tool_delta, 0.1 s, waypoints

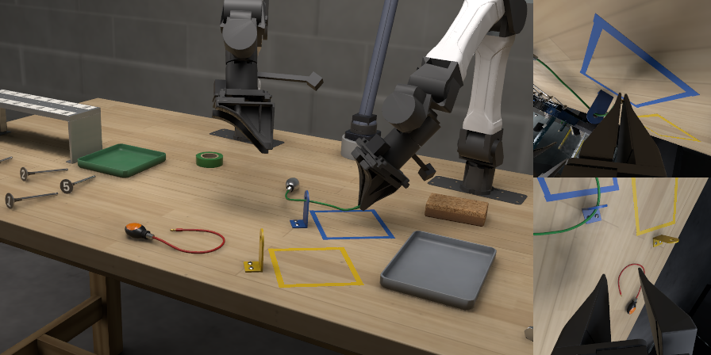R 13 336 1101, 5 89 -45, 15 -45 -88, 40. L 197 443 1103, -63 78 -2, 39 29 -87, 4. Camera 483, 1 34 94, 100 -4 0

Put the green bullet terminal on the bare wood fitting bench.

R501501498500500500500 L512516494478507503496
